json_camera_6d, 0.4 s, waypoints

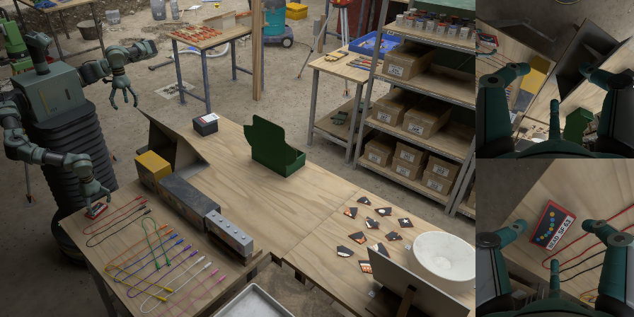R -647 211 1731, 3 80 61, 88 27 -39, 95, tips 0 -56 147, 48 28 146, -48 28 146. L -551 -268 1869, 7 87 48, -21 -46 86, 86, tips 0 51 147, 44 -26 146, -44 -26 146. Base. Camera 2030, -4 -80 -60
{"right": {"position": [-0.647, 0.211, 1.731], "rotation": [0.472, -0.545, 0.693, 0.881, 0.265, -0.391], "gripper": 0.095, "thumb": [0.000, -0.056, 0.147], "index": [0.048, 0.028, 0.146], "middle": [-0.048, 0.028, 0.146]}, "left": {"position": [-0.551, -0.268, 1.869], "rotation": [-0.976, 0.159, -0.148, -0.206, -0.462, 0.863], "gripper": 0.086, "thumb": [0.000, 0.051, 0.147], "index": [0.044, -0.026, 0.146], "middle": [-0.044, -0.026, 0.146]}, "base": [0.000, 0.000, 0.000]}

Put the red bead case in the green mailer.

{"right": {"position": [-0.646, 0.244, 1.749], "rotation": [0.471, -0.543, 0.695, 0.881, 0.261, -0.394], "gripper": 0.095, "thumb": [0.000, -0.056, 0.147], "index": [0.048, 0.028, 0.146], "middle": [-0.049, 0.028, 0.146]}, "left": {"position": [-0.551, -0.269, 1.869], "rotation": [-0.976, 0.158, -0.148, -0.206, -0.462, 0.863], "gripper": 0.086, "thumb": [0.000, 0.051, 0.147], "index": [0.044, -0.026, 0.146], "middle": [-0.044, -0.026, 0.146]}, "base": [0.000, 0.000, 0.000]}
